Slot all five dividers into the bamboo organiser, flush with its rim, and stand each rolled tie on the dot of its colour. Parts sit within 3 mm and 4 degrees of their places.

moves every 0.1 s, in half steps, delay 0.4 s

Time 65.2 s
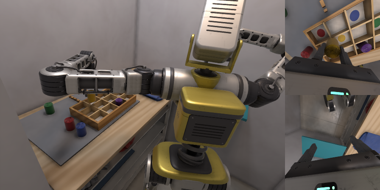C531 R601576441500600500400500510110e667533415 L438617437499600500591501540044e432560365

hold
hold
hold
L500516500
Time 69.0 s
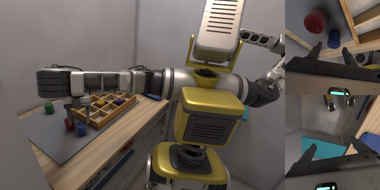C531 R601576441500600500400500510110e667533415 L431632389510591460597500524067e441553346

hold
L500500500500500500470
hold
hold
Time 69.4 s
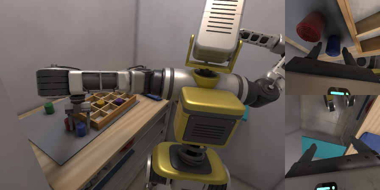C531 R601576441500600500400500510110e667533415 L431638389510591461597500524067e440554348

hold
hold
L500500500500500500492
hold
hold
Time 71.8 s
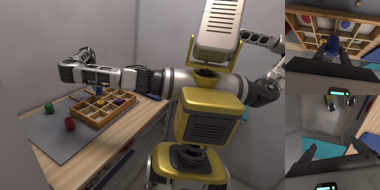C531 R601576442500600500400500510110e667533415 L440617460534591476557500582044e430568401

hold
hold
hold
L498516498
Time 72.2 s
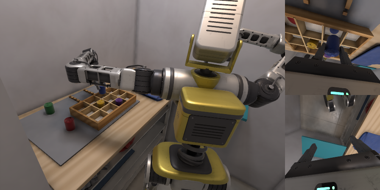C531 R601576441500600500400500510110e667533415 L441622466535591479551500586044e431570406

L498534498
L500548500
L500552500
L500546500
L500534500500500500510
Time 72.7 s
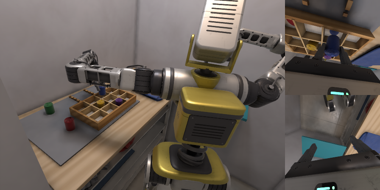C531 R601576441500600500400500510110e667533415 L440626466535591479552500586044e431571406

L500516500500500500508
L500504500
hold
hold
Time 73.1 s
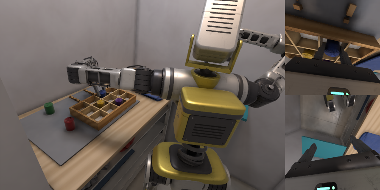C531 R601576441500600500400500510110e667533415 L440635466535591479552500586052e432573407

hold
L500476500
L499450496500500500515
L490432475502500502500
L481430451503500503500
L470454419503500505500
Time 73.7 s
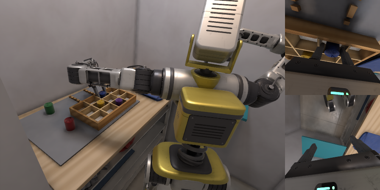C531 R601576441500600500400500510110e667533415 L440636466535591479552500586052e432572407

L462484394504502507500e489456394
L458498384504500507500e501454385
L458500384506500507500e512454389
L458500382504500509500e522456395
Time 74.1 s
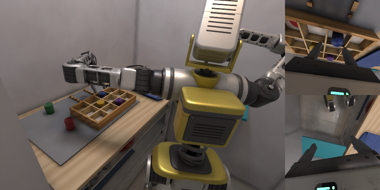C531 R601576441500600500400500510110e667533415 L438622459533592481552499586067e429565395

L458498384504500509500e530464397
L456498385506500509500e537468406
L456500385504500509500e543476408
L460506392504500507500
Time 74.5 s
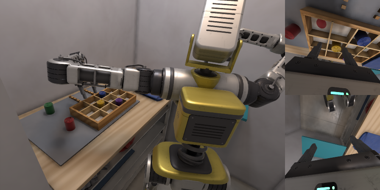C531 R601576441500600500400500510110e667533415 L428621433527595484552499585067e431555370

L468514409504500507500
L480528445
L491536479
L497526497
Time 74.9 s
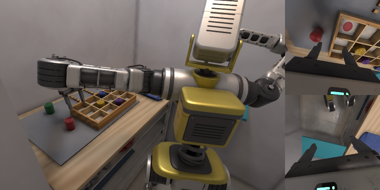C531 R601576441500600500400500510110e667533415 L419621408520597488552500586067e440550350

hold
hold
hold
L500520500
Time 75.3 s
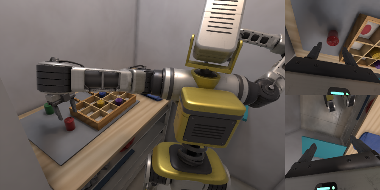C531 R601576441500600500400500510110e667533415 L415627398518598489552500585067e442550347

L500542500
L498550500e491520506
L500544500
L500526500
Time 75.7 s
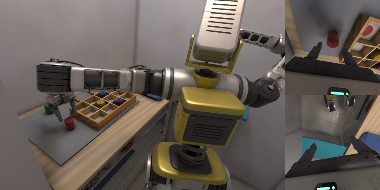C531 R601576441500600500400500510110e667533415 L415628398518598489552500585067e442550347

hold
L500500500
L500500500500500500470
hold
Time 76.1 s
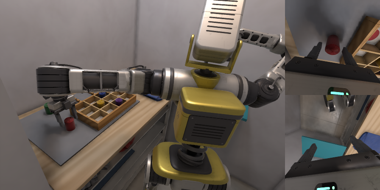C531 R601576441500600500400500510110e667533415 L415638398518598489552500585067e440553349

hold
hold
hold
L500500500500500500492
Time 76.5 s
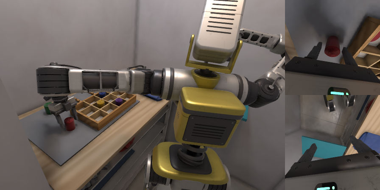C531 R601576441500600500400500510110e667533415 L415638398518598489552500585047e440553349

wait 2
L500476500
L500450500
L502422500
L501408506e513480487
L505426542
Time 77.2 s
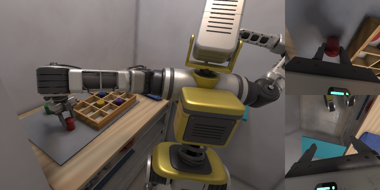C531 R601576441500600500400500510110e667533415 L415636398518598489552500585044e440552348

L508454582
L512480608
L513496614e457522581
L512510600
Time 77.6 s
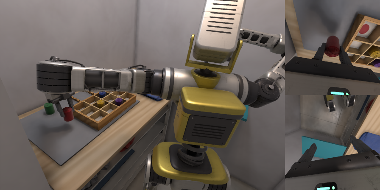C531 R601576441500600500400500510110e667533415 L415619401518598490552500586044e442548347

L509518578
L504526544
L502530516
L500520500
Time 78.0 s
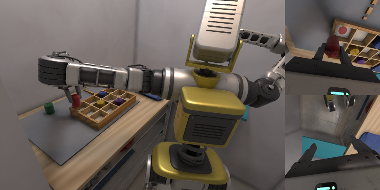C531 R601576441500600500400500510110e667533415 L418617425518598489552500585044e433552364

hold
hold
hold
L500516500
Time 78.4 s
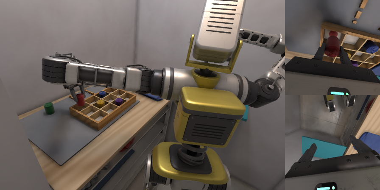C531 R601576441500600500400500510110e667533415 L419622430518598489552500585044e431553369

L500534500
L498548500
L498552498
L500544500
L502530500500500502510
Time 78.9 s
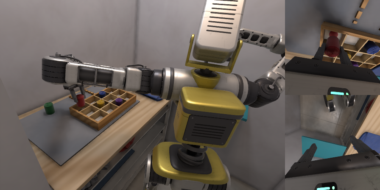C531 R601576441500600500400500510110e667533415 L419625430518598489552500585044e431554370

L500516500500500502509
hold
L500500500
hold
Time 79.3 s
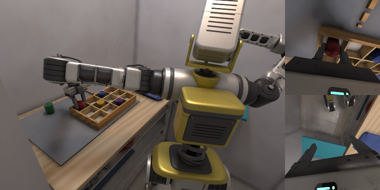C531 R601576441500600500400500510110e667533415 L419635430518598489552500585048e430555373

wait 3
L500474500e502502489
L496448499500498500514e504496483
L471434498502486502500e504496483
L442436498503472505500
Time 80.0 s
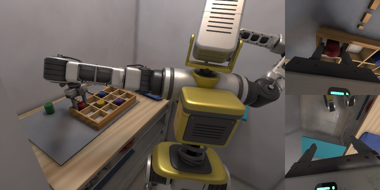C531 R601576441500600500400500510110e667533415 L419636430517598489552500585053e430555373

L411458497505456511500
L390484496503446514500
L382498495503442516500
L382502495502442516500
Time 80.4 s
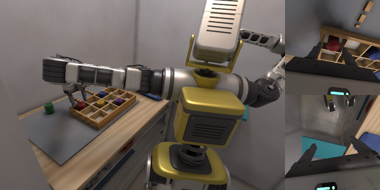C531 R601576441500600500400500510110e667533415 L414625430517598492545500589067e431554369

L388506494500444516500
L400516493499450515500
L438530495498470511500
L475538497499488506500
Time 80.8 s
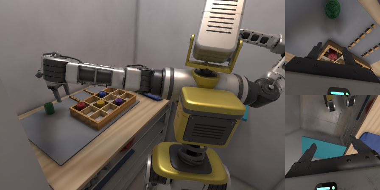C531 R601576441500600500400500510110e667533415 L391621429508600500506500600067e430555375

L494526499
hold
hold
hold
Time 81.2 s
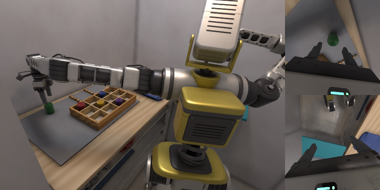C531 R601576441500600500400500510110e667533415 L374626428501600500477500597067e429559383

L498522500
L498542500
L500550502
L500544500
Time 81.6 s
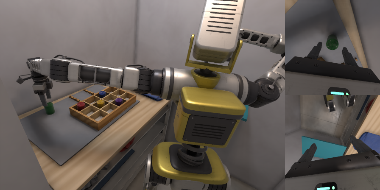C531 R601576441500600500400500510110e667533415 L373628428500600501476499597067e429559383

L500526500
L500508500
hold
L500500500500500500471
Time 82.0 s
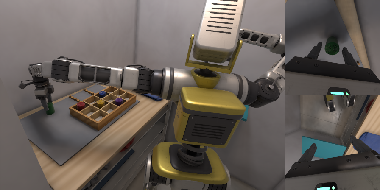C531 R601576441500600500400500510110e667533415 L373637428500600501476499597067e428562386

hold
hold
hold
hold
L500500500500500500492
